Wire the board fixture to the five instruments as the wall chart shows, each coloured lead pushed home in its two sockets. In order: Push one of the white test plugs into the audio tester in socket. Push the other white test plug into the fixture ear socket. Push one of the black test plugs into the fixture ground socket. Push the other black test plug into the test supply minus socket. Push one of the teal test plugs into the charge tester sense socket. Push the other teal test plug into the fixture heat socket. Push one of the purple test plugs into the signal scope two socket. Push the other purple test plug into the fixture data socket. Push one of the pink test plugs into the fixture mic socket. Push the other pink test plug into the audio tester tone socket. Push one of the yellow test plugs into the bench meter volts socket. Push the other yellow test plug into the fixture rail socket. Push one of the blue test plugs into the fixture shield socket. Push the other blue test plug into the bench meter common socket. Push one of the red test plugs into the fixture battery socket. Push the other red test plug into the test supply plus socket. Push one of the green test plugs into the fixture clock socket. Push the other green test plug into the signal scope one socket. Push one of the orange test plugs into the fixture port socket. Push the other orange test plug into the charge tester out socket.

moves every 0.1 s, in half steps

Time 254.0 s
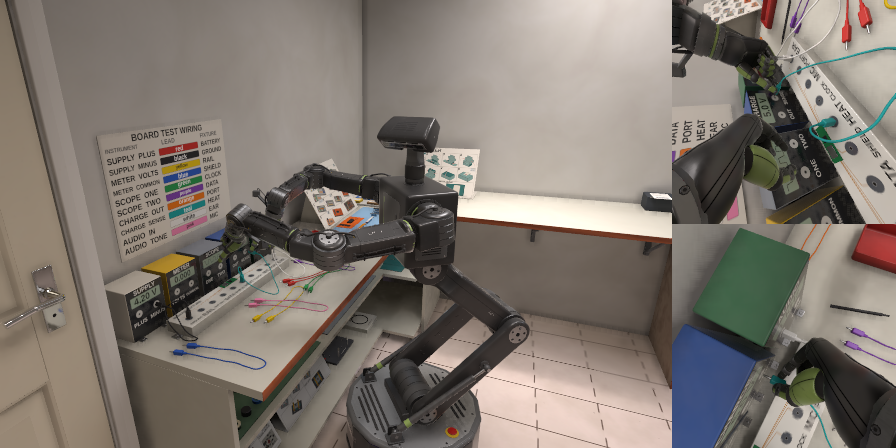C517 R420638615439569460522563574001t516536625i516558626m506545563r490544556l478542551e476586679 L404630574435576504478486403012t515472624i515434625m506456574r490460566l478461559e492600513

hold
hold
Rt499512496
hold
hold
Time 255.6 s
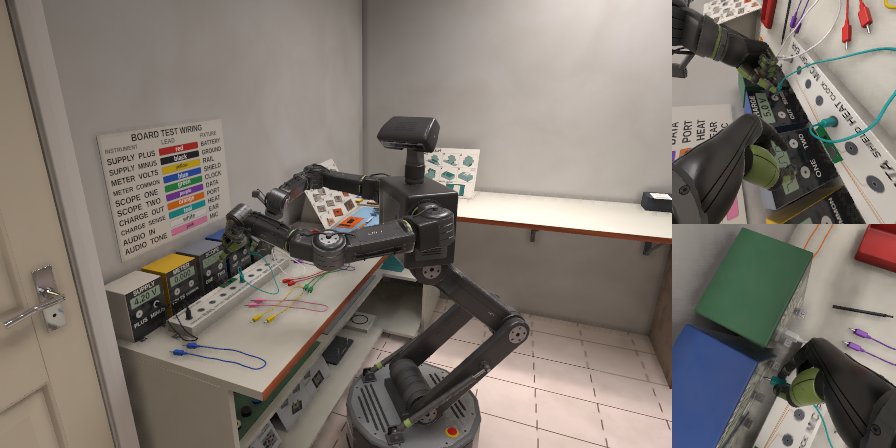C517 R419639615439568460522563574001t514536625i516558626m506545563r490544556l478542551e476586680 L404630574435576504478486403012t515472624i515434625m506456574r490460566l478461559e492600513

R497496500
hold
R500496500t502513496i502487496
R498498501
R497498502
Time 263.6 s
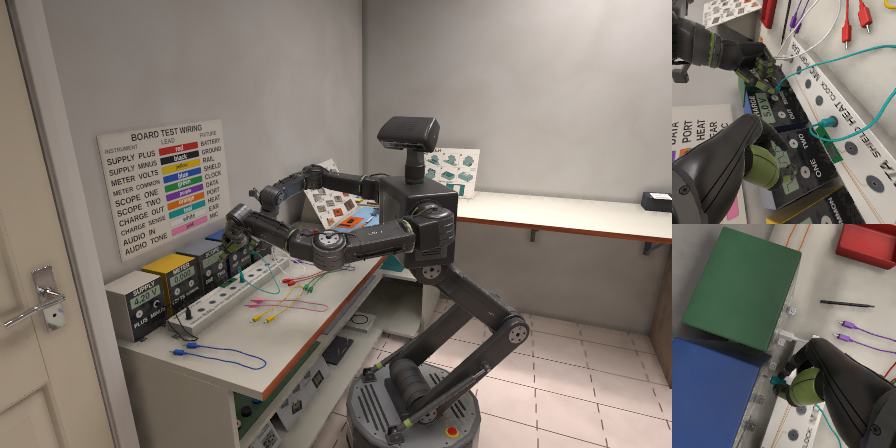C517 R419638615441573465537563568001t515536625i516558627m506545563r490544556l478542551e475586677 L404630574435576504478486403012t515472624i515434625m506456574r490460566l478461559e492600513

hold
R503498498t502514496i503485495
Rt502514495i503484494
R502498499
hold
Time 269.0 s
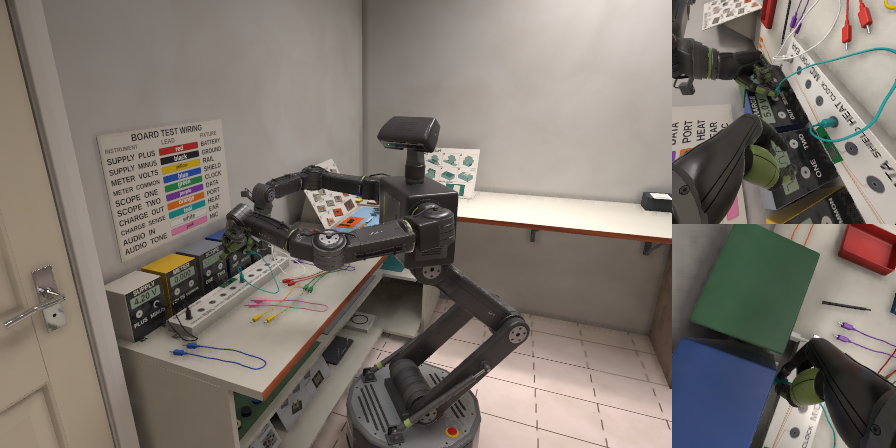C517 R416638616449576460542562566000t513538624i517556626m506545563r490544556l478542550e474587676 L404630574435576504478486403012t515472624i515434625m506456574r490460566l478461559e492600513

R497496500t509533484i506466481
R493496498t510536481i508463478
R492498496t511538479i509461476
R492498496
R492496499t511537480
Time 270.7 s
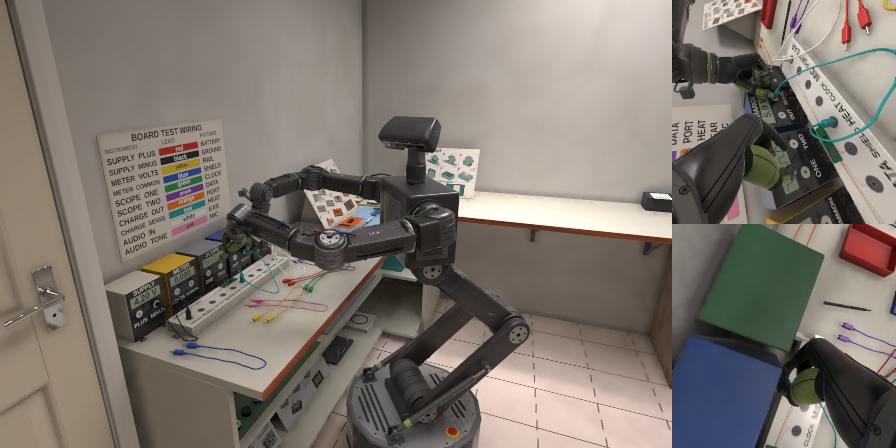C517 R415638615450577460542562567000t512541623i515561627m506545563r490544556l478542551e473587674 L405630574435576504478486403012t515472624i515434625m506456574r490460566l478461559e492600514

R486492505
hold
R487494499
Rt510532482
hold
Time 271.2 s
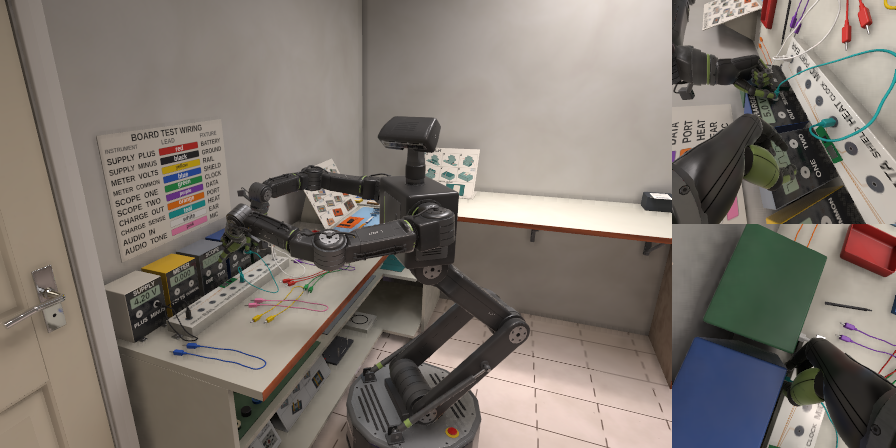C517 R414638616450577461542562566000t511544622i515563627m506545563r490544556l478542551e473587674 L404630574435576504478486403012t515472624i515434625m506456574r490460566l478461559e492600514

hold
R496494501
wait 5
R494496502
hold
Rt510531483i510453474
R492496503
hold
hold
R498496501t505516493i504474491
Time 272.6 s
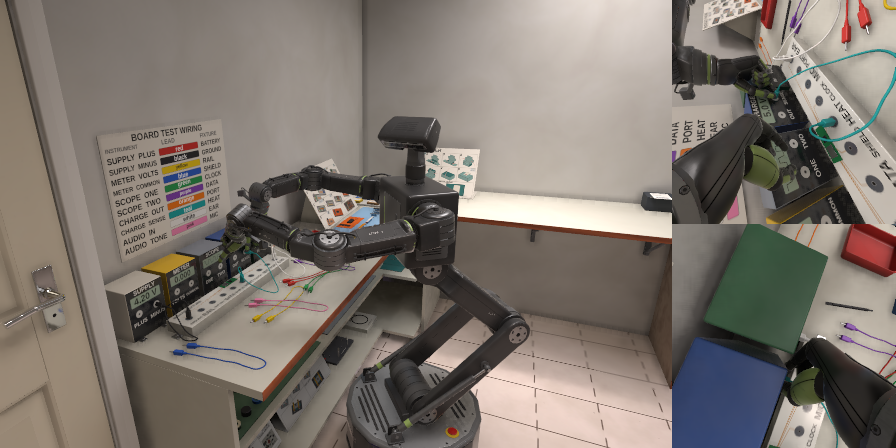C517 R414638616449577460542562566000t511544622i515563627m506545563r490544556l478542551e473587674 L404630574435576504478486403012t515472624i515434625m506456574r490460566l478461559e492600514

R503498500t500501500i500499500
R504498499t500498500i500503500
R506496501t500497500i500505500
R507498500t502489500i500508498m500500502r500499502l500499501
R506498498t504487500i500504498m500498506r500498506l501497503
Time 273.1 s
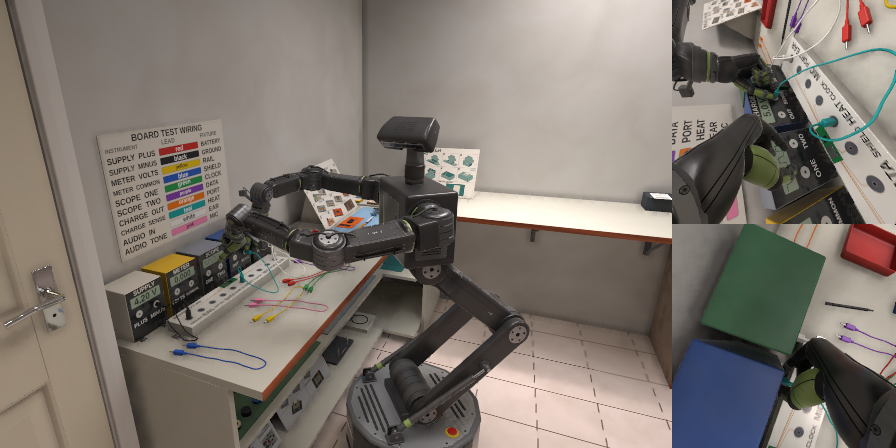C517 R414638616449576461541562566004t511538623i515568627m506545563r490543556l478542551e474587675 L404630574435576504478486403012t515472624i515434625m506456574r490460566l478461559e492600513

Rt504489501i500500499m500499505r500499504l501498505
Rt502495501i500497500m500499507r500498506l500499503
Rt501499501m500500505r500499504l500500502
Ri500497499m500500505r500498503l500500502
R503494500r500500502 L504494499t500499500l501500500
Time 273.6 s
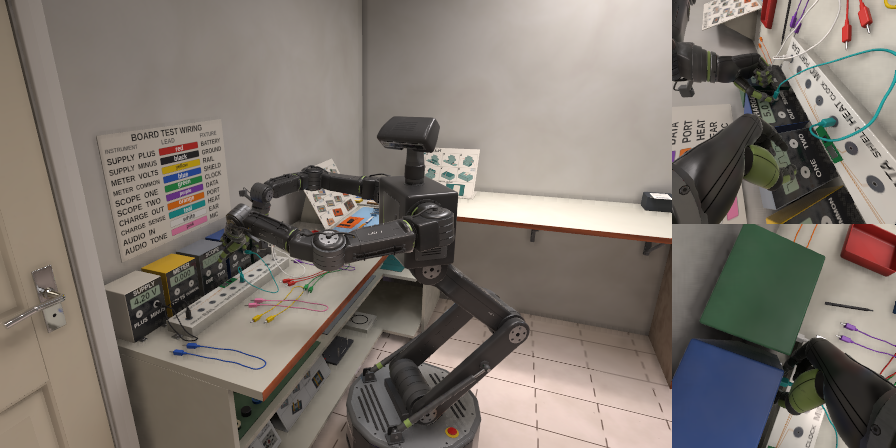C517 R414638616449576460541562566012t515528624i515567625m506544573r490540564l478539556e474587675 L404630574435576504478486403012t515472624i515434625m506456574r490460566l478461559e492600513

R510474503m500500502r500500502 L513478498t500494499i500505499m500500499
R516452508l500500502e508476511 L524458495t500499500i500501500m500500501
R521432509500502500500e510464510 L533442491503496498500t500495499i500505499m500500499
R524424509 L539440489506490495500t500502500i500499500m500500501
R518438504498502501500l501500501 L532454486513480491500
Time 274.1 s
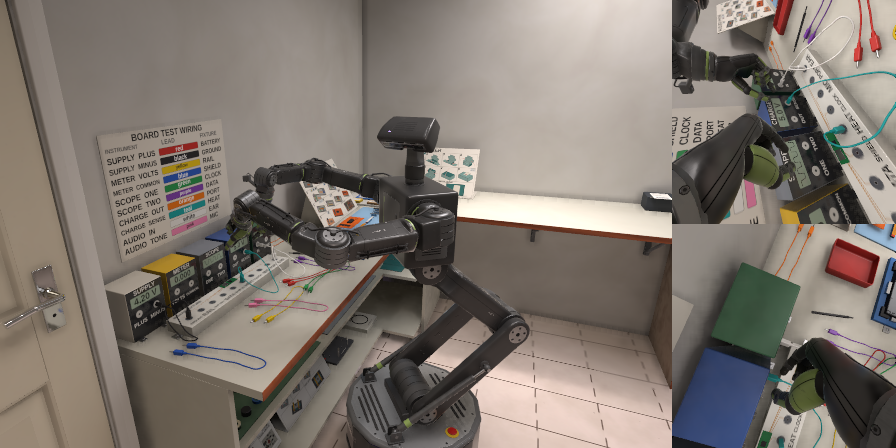C517 R419623618448576461542563566012t515528624i515566625m506543574r490541566l478539559e476581678 L411618572437577503483490402007t515469624i516437625m506456574r490459566l479461559e494596507

R512460499497504502500 L522474489519470486500
R508474497496504501500 L513486491522464486500
R508474497496504501500 L513490491522462486500
R506474495497504502500 L515492489519462486500
R506476495497504502500 L515494489519462486500
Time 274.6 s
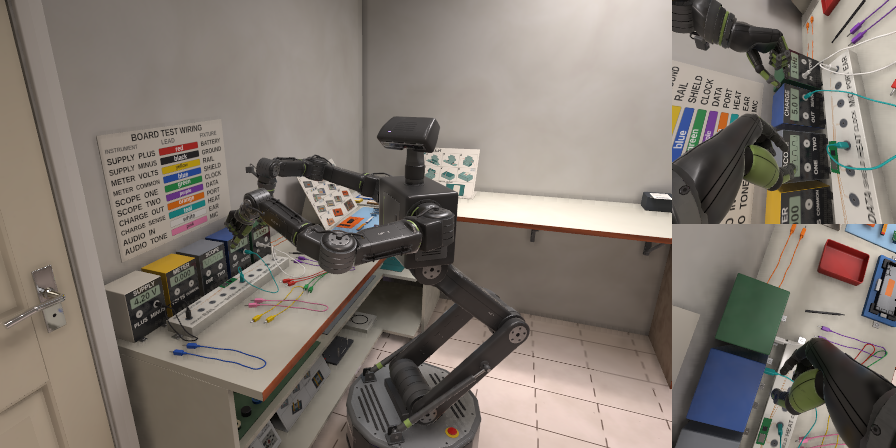C517 R420616618445573460543566562012t515528624i515566625m506543574r490541566l479539559e477578679 L415615569447585498518509402010t515471624i516435625m506456575r490459566l479461559e498596499

R505480494 L513496491518462487500e510490480
R504482492497504502500 L512498489518460487500
R504482492497504502500 L512500489518460487500
R504484492497504502500 L512504489518460487500
R503486490496504501500 L510504490516458488500
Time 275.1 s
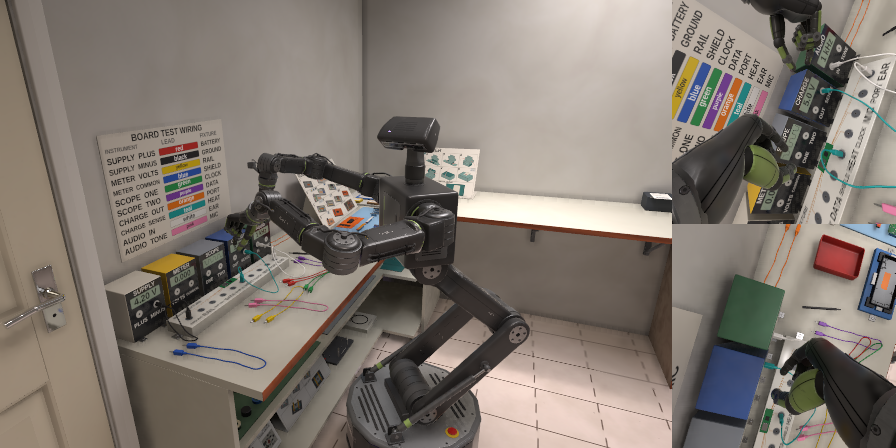C517 R421612616443571459544569558012t515528624i515566625m506543574r490541566l479539559e477576679 L418616566459591495555520419010t515471624i516435625m506456575r490459566l479461559e500594494

R503486490496504501500 L510506490515458489500
R501486492497504502500 L510506490513458491500
R503488490497504502500 L509508488513458491500
R503490490497504502500 L509508488514458492500
R501490492497504502500 L508508491514458492500
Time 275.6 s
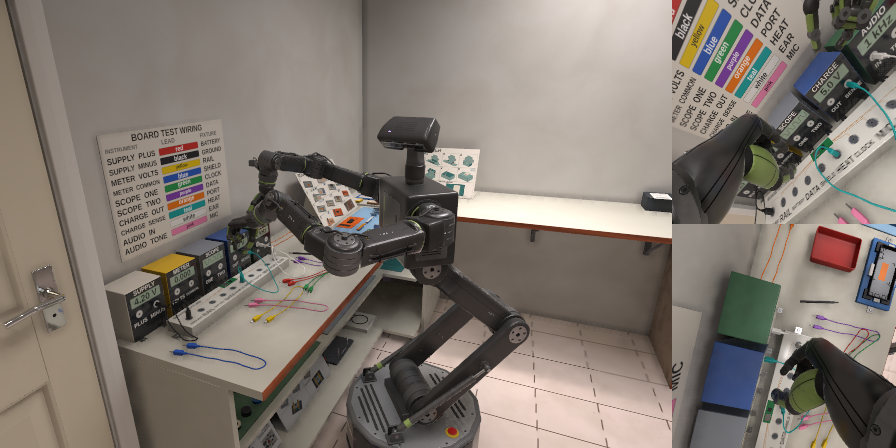C517 R421609613440569459545571554012t515528624i515566625m506543574r490541566l479539559e477575677 L420618563469595493583524450010t515471624i516435625m506456575r490459566l479461559e501595493

R501490492497504502500 L508508491512458493500
R501492492 L507508492512458496500
R502494493498502501500 L505506494510468497500
R502496496 L505502496506480498500
R503496498498500501500
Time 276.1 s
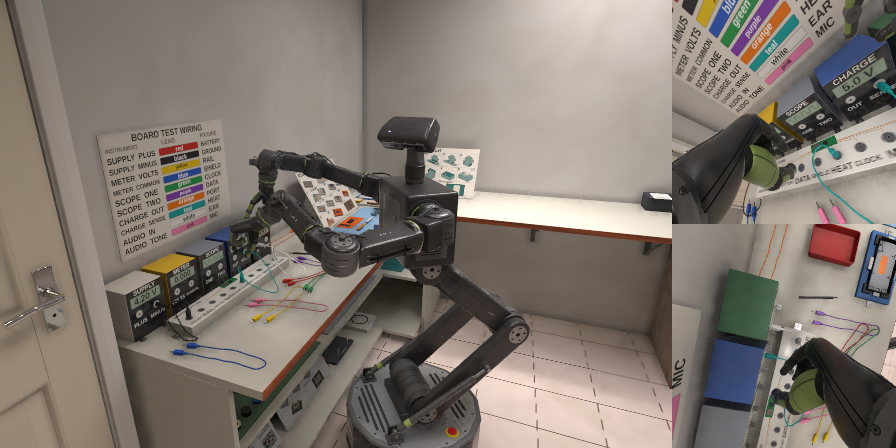C517 R421608612439568459546572552012t515528624i515566625m506543574r490541566l479539559e477575677 L422620562474596494595524478010t515471624i516435625m506456575r490459566l479461559e500596496

L503498498
hold
hold
hold
B495496498
B486490495
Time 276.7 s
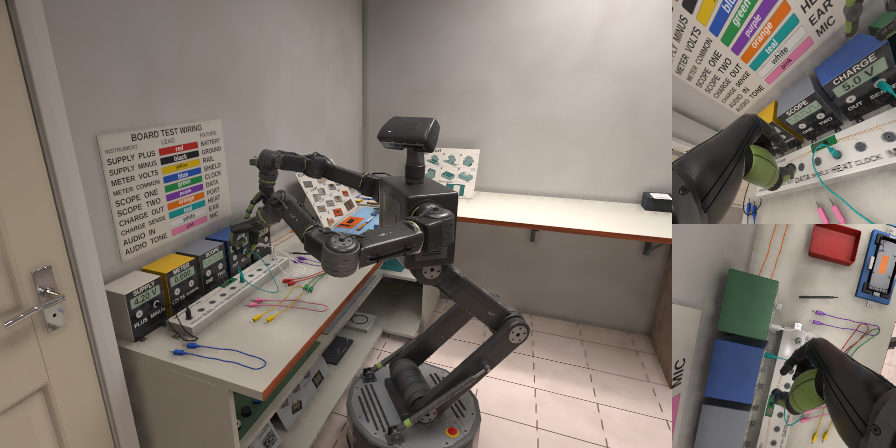C517 R421608612439568459546573551012t515528624i515566625m506543574r490541566l479539559e477575678 L422621562474596494595524478010t515471624i516435625m506456575r490459566l479461559e500596496

B476482491
R509494508 L509492508 B467476488
B459470486
R502498503 B454466484
B450464482
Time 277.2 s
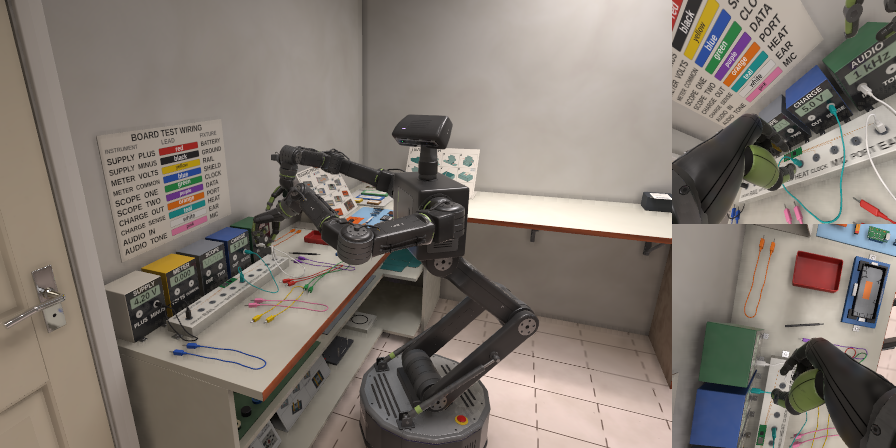C517 R439607637436567462548573549012t515528624i515566625m506543574r490541566l479539559e498575699 L437620587474596495593524473010t515471624i516435625m506456575r490459566l479461559e512596517

B448463481
B449464481
B452466482
B456468484
B462472487
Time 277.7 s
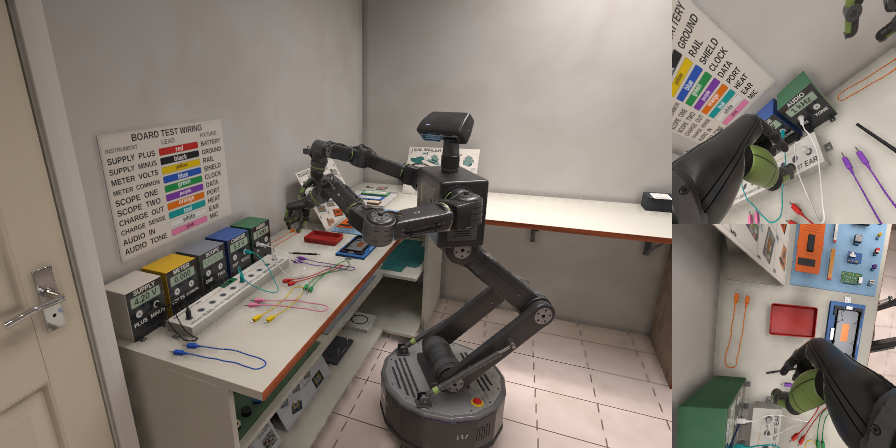C517 R465607670434567466551573546012t515528624i515566625m506543574r490541566l479539559e528575728 L460620620473596496591524467010t515471624i516435625m506456575r490459566l479461559e529596545

B470478490
B479485492
B489492496
hold
hold
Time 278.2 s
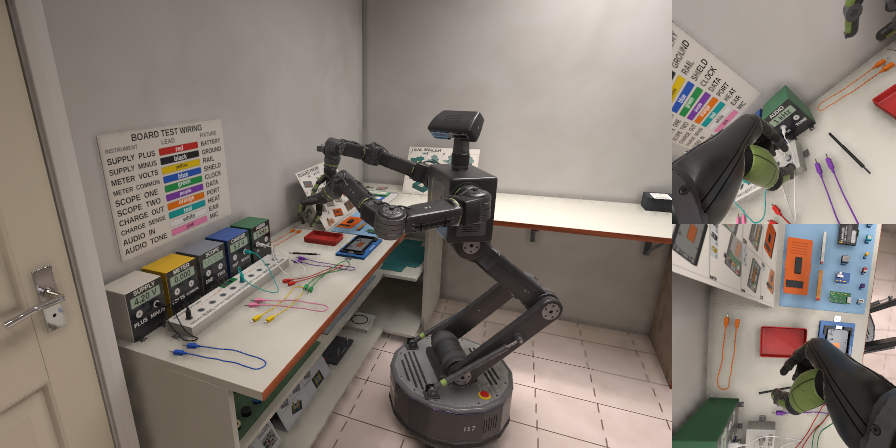C517 R475607681433567468552573544012t515528624i515566625m506543574r490541566l479539559e539575737 L469620632473596497590524465010t515471624i516435625m506456575r490459566l479461559e537596555

hold
hold
hold
hold
hold
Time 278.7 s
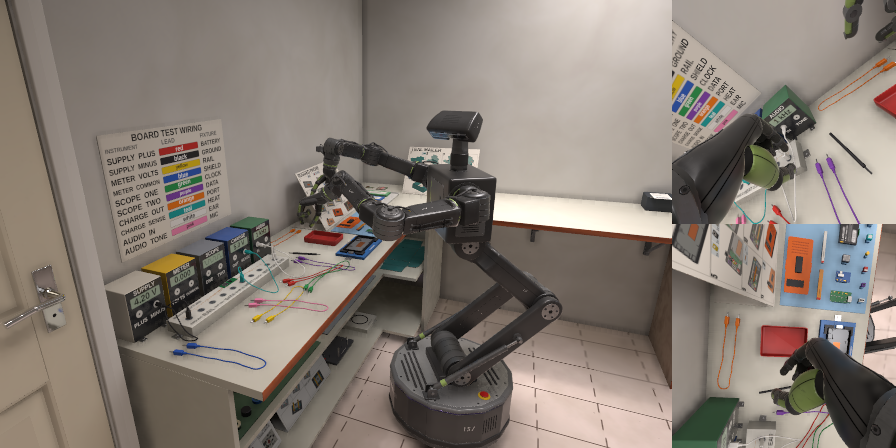C517 R475607681433567468552573544012t515528624i515566625m506543574r490541566l479539559e539575738 L469620632473596497590524465010t515471624i516435625m506456575r490459566l479461559e537596555

hold
hold
hold
L503500500503492500500
L502502499506482498500
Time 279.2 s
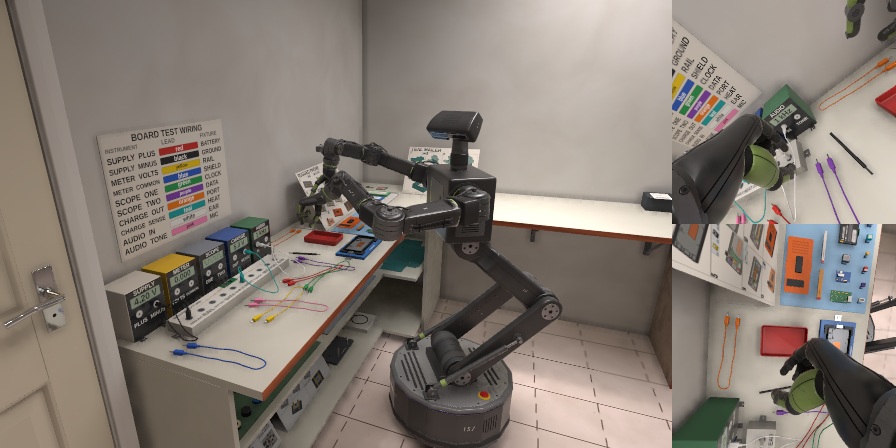C517 R475608681433567468552573544012t515528624i515566625m506543574r490541566l479539559e539575737 L469620631473596498591524467010t515471624i516435625m506456575r490459566l479461559e536597555

L502506499508470497500
L502508499510462497500
L503510500513460498500
L503510500513458498500
L503510500513458501500
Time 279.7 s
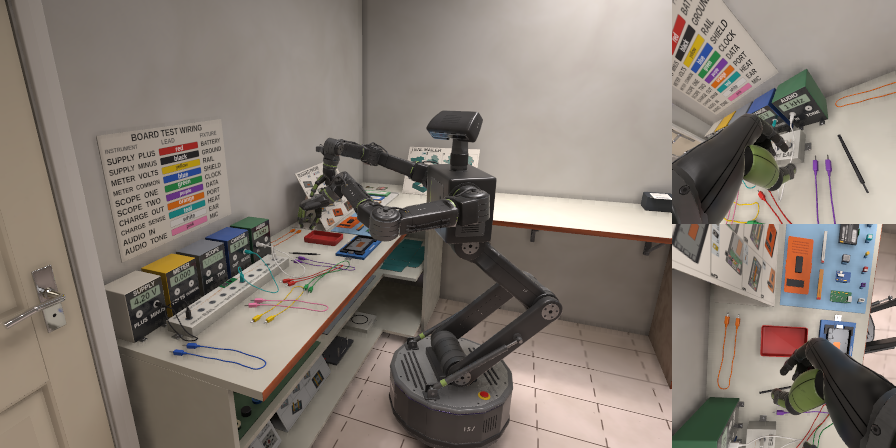C517 R475608681433567468552573544012t515528624i515566625m506543574r490541566l479539559e539575737 L469623632476597500597524503010t515471624i516435625m506456575r490459566l479461559e534599562

L502512499513460501500
L502514499513460501500
L503516500514460502500e494510529
L504516499516460501500
L503518498516460501500
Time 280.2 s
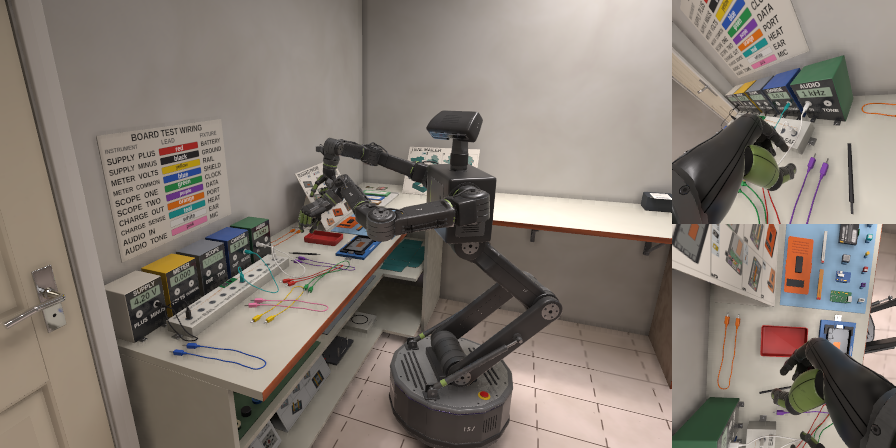C517 R475608681433567468552573544012t515528624i515566625m506543574r490541566l479539559e539575737 L469627632474597504588522542010t515471624i516435625m506456575r490459566l479461559e533602570

L504518499517462503500
L503520498515462504500
L504522499517462503500
L504522499518462504500
L503524498518462504500
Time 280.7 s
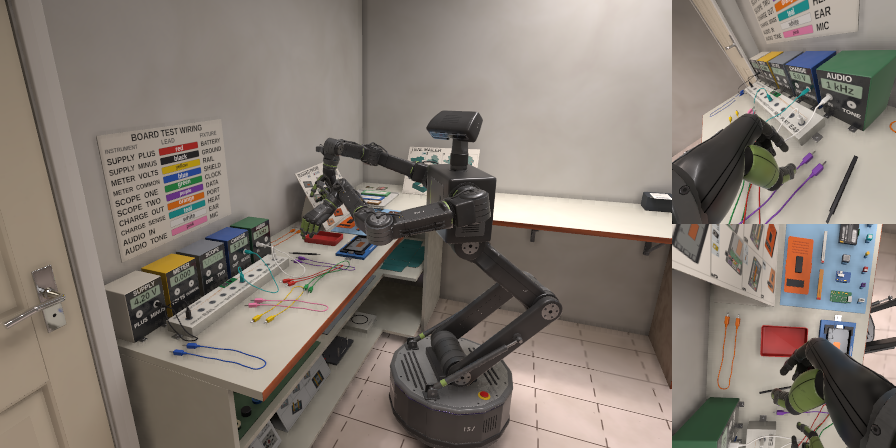C517 R475608681433567468552573544012t515528624i515566625m506543574r490541566l479539559e539575737 L469633633469594510566514574010t515471624i516435625m506456575r490459566l479461559e533609577

L504526499520462503500e502520523
L504532499520466503500
L504538499517472503500
L503540498510482503500
L503534498
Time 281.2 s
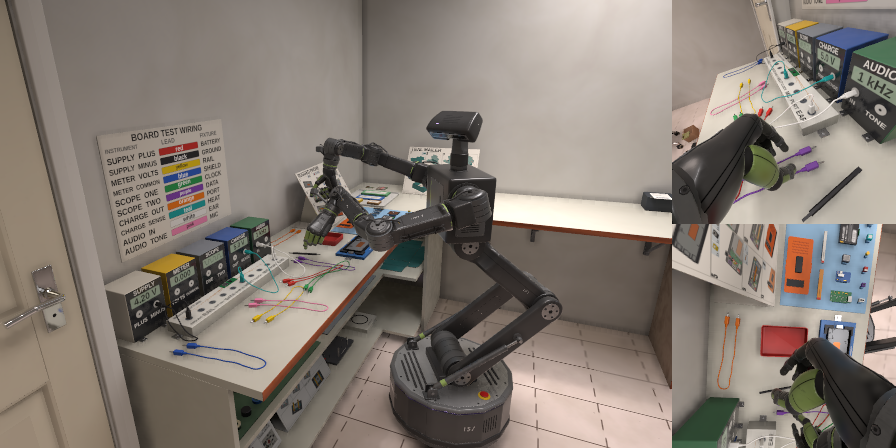C517 R475608681433567468552573544012t515528624i515566625m506543574r490541566l479539559e539575737 L470642633463592515543502590010t515471624i516435625m506456575r490459566l479461559e534616582

L503518500
L502504499
hold
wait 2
L492502506
L482510513502502499500
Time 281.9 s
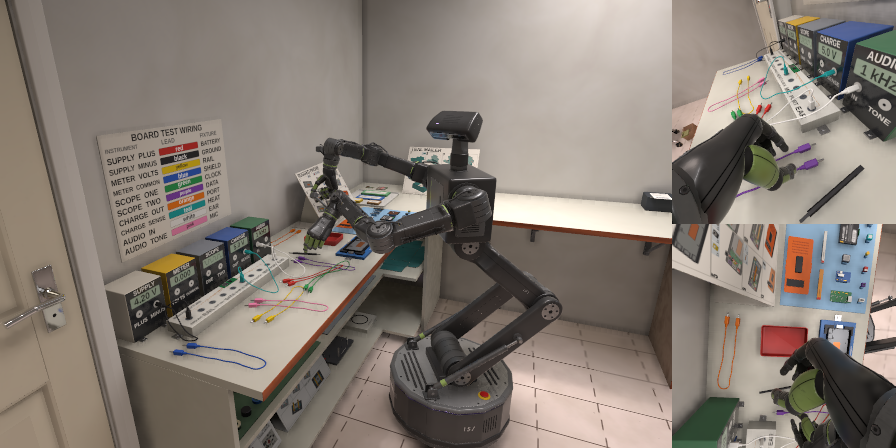C517 R475608681433567468552573544012t515528624i515566625m506543574r490541566l479539559e539575737 L469646633462591515542502591010t515471624i516435625m506456575r490459566l479461559e534617583

L473520520502504499500
L467526522501504502500e497488530
L479524515501504502500e496486518
L492516506e498492507
L500508500
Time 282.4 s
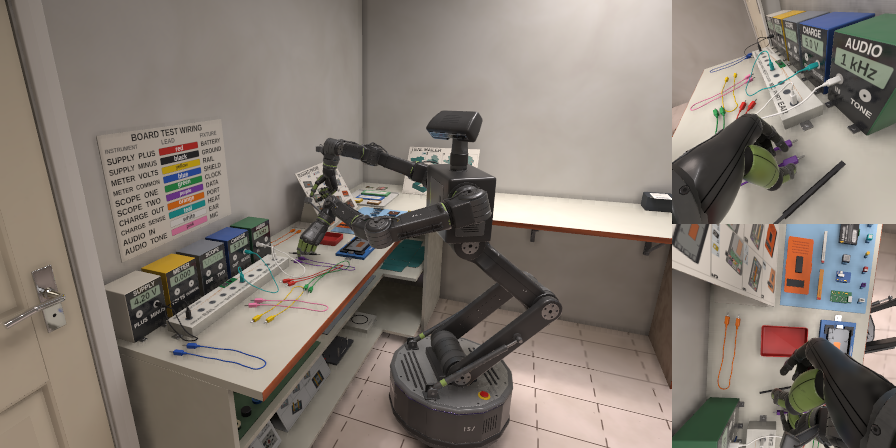C517 R475608681433567468552573544012t515528624i515566625m506543574r490541566l479539559e539575737 L462653638463591517545502589010t515471624i516435625m506456575r490459566l479461559e534616588

hold
hold
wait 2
L503500498
L503502498e499494498
L503504498e497492500
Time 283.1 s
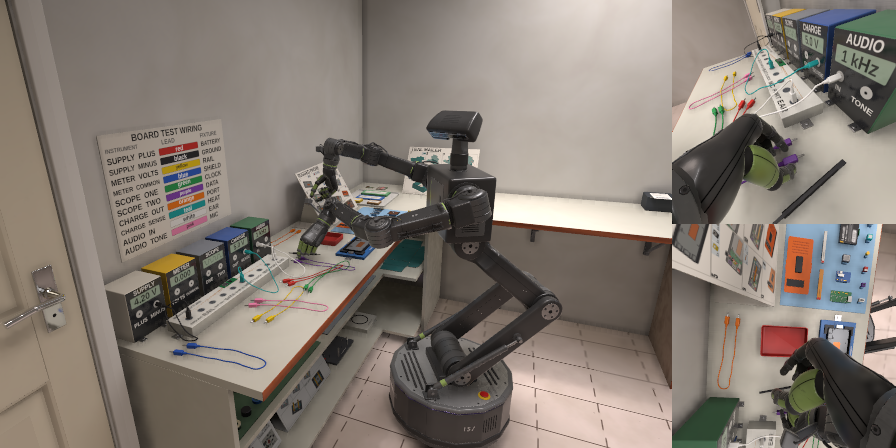C517 R475608681433567468552573544012t515528624i515566625m506543574r490541566l479539559e539575737 L463653638463591517545502589010t515471624i516435625m506456575r490459566l479461559e534615588

L500504497e497492500
L502508499e497492502
L502506499e498492501
L503506498e497494502
L503506498e497494502
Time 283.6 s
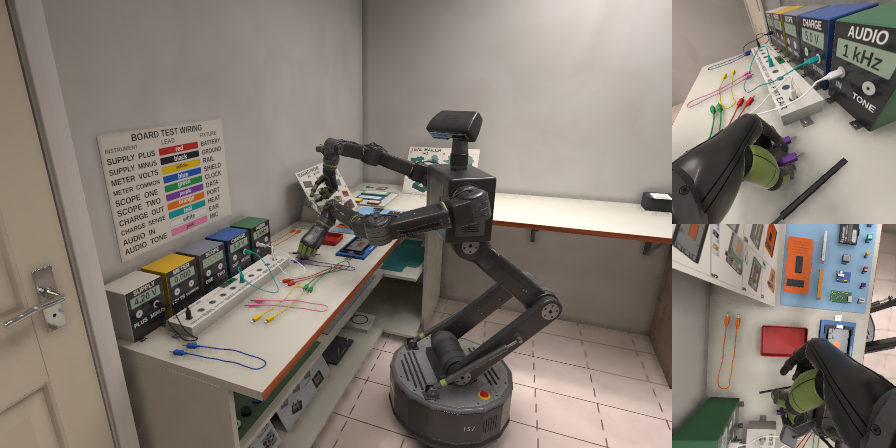C517 R475608681433567468552573544012t515528624i515566625m506543574r490541566l479539559e539575737 L462656638463591517545502589010t515471624i516435625m506456575r490459566l479461559e533613587

L502506499e498496501
L502506499
L502498499
Lt500501501
hold
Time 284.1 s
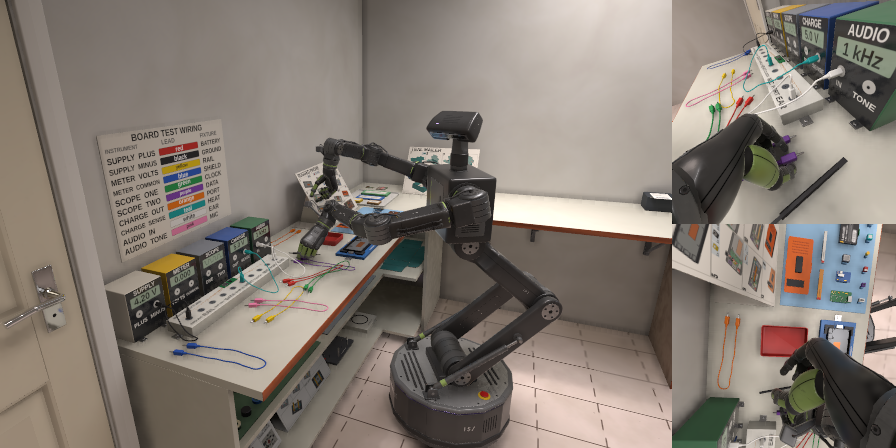C517 R475608681433567468552573544012t515528624i515566625m506543574r490541566l479539559e539575737 L462656638463591517545501589010t515471624i516435625m506456575r490459566l479461559e533612587

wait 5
Lt499502500
hold
hold
Lt500495500i500503501
hold
Li500504500
Lt499495500i500507500
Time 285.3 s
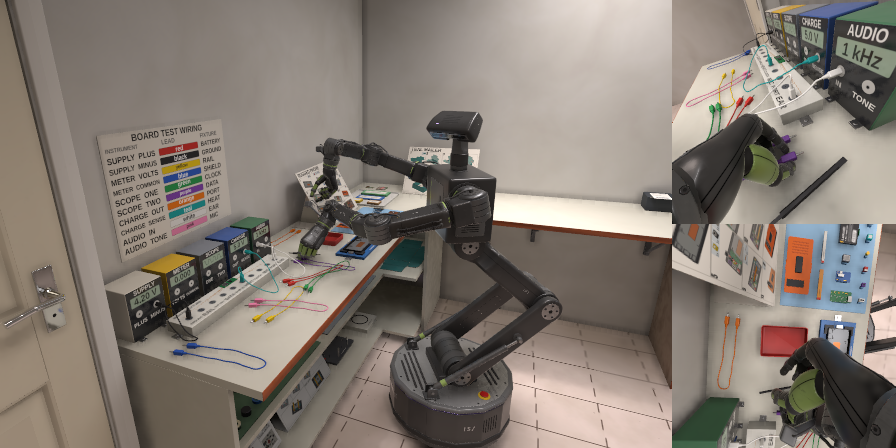C517 R475608681433567468552573544012t515528624i515566625m506543574r490541566l479539559e539575737 L462656638463591517546501589004t516466625i516439626m506456575r490459566l479461559e533612587

Lt499495500
Li501506500
Lt500496498i501506498m500500499
Lt501490496i502511495m500500497r500500498l500500498
Lt501483494i503516493r500500497
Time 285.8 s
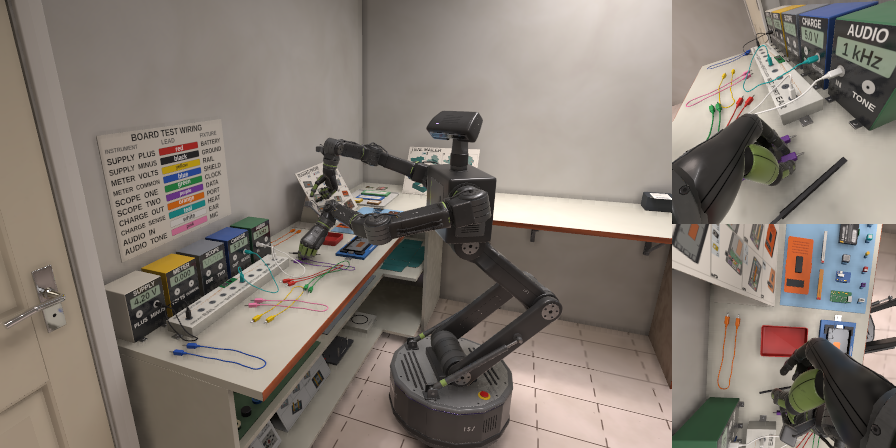C517 R475608681433567468552573544012t515528624i515566625m506543574r490541566l479539559e539575737 L462656638463591517546501589001t516466625i516443626m506456574r490459565l479461559e533612587

Lt501487496i502511496m500500497l501500497
L503498498t500491497i501506498m500500497r500500497
Lm500500497r500500497l501499498
Lt500492498i501507498m500500497l500500498
Lm500500497r500500497l500500498
